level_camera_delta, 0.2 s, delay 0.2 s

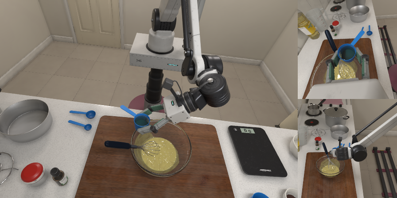R 9 452 323, -81 57 -9, -11 0 99, 47. Camera 620, 5 72 69, 100 -8 0

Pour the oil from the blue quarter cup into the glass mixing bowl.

R583503459500516500494
